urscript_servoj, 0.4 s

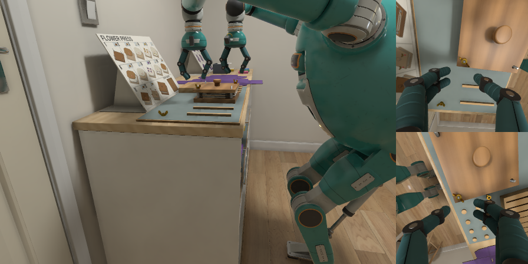R joints 135 66 -88 126 110 -80 102, 388 -106 916, -1 0 -100, 96 -27 0, 42, tips 0 -30 145, 12 29 147, -12 29 147. L joints 131 50 -88 93 -72 84 -108, 517 51 915, 0 -1 -100, -100 -5 0, 43, tips 0 30 146, 12 -29 147, -12 -30 146. Torso joints 365. Base. Camera 295 923 1016, 23 -91 -34, -97 -23 -4
servoj([2.3528, 1.1571, -1.5350, 2.2044, 1.9159, -1.4010, 1.7785]) # right
rq_move(170) # right
set_thumb([0.000, -0.030, 0.145]) # right
set_index([0.012, 0.029, 0.147]) # right
set_middle([-0.012, 0.029, 0.147]) # right
servoj([2.2887, 0.8778, -1.5346, 1.6242, -1.2541, 1.4717, -1.8788]) # left
rq_move(169) # left
set_thumb([0.000, 0.030, 0.146]) # left
set_index([0.012, -0.029, 0.147]) # left
set_middle([-0.012, -0.030, 0.146]) # left
set_torso([0.365])
set_base([0.000, 0.000, 0.0000])

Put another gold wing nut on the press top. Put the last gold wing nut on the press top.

servoj([2.2781, 1.1725, -1.4532, 2.1800, 1.8929, -1.4631, 0.9081]) # right
set_index([0.012, 0.030, 0.147]) # right
servoj([2.3338, 0.9730, -1.6369, 1.6172, -1.2078, 1.4350, -1.1653]) # left
rq_move(168) # left
set_thumb([0.000, 0.031, 0.145]) # left
set_index([0.012, -0.029, 0.146]) # left
set_middle([-0.012, -0.029, 0.146]) # left
